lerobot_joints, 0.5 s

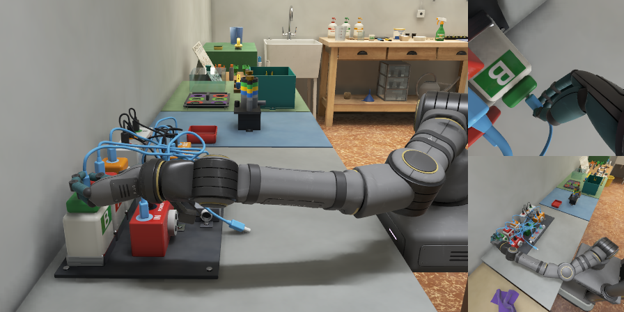R joints -63 103 -107 59 -127 -21 143, 710 220 150, 68 -73 -2, 73 68 -8, 6, tips 13 29 104, 17 50 106, 4 44 105. Torso joints 521. Base. Camera 476 863 415, 0 -94 -33, -100 0 0
{"j1.pos": -63.2, "j2.pos": 103.0, "j3.pos": -107.2, "j4.pos": 59.3, "j5.pos": -127.0, "j6.pos": -20.6, "j7.pos": 143.3, "grip.pos": 7, "thumb_x.pos": 12.9, "thumb_y.pos": 28.7, "thumb_z.pos": 104.4, "index_x.pos": 16.8, "index_y.pos": 49.7, "index_z.pos": 105.9, "middle_x.pos": 4.3, "middle_y.pos": 43.9, "middle_z.pos": 105.0, "t1.pos": 521.1, "forward.pos": 0.0, "left.pos": 0.0, "turn_left.pos": 0.0}

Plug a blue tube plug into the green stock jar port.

{"j1.pos": -63.4, "j2.pos": 104.1, "j3.pos": -106.9, "j4.pos": 59.5, "j5.pos": -126.6, "j6.pos": -20.8, "j7.pos": 143.9, "grip.pos": 0, "thumb_x.pos": 15.9, "thumb_y.pos": 55.3, "thumb_z.pos": 92.1, "index_x.pos": 16.4, "index_y.pos": 30.3, "index_z.pos": 97.5, "middle_x.pos": 4.3, "middle_y.pos": 35.9, "middle_z.pos": 101.1, "t1.pos": 520.2, "forward.pos": 0.0, "left.pos": 0.0, "turn_left.pos": 0.0}
